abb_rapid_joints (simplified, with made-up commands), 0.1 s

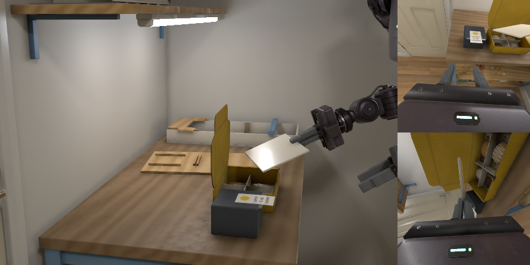R joints -30 -4 -41 111 41 -9 -107, 423 -21 172, 92 0 -38, -38 1 -92, 4. L joints -21 94 -46 125 29 -9 -119, 381 283 161, 74 -35 -58, -43 -90 0, 46. Torso joints 905. Base. Camera 898 1210 509, -16 -96 -23, -99 17 0
T_ROB_R: MoveAbsJ [-30.1,-3.6,-41.5,111.3,41.3,-8.6,-107.2], v10, fine, tool0;
T_ROB_R: g_MoveTo 4.0;
T_ROB_L: MoveAbsJ [-21.4,93.7,-46.4,124.8,29.2,-8.8,-118.8], v10, fine, tool0;
T_ROB_L: g_MoveTo 45.7;
Set_torso [905.5];
Set_base [0.0,0.0,0.0];

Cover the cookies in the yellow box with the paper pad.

T_ROB_R: MoveAbsJ [-30.0,-3.5,-41.3,111.3,41.2,-8.7,-107.1], v100, fine, tool0;
T_ROB_R: g_MoveTo 0.1;
T_ROB_L: MoveAbsJ [-21.3,93.5,-46.3,124.9,28.9,-9.0,-118.8], v150, fine, tool0;
Set_base [-6.9,37.9,-6.6];
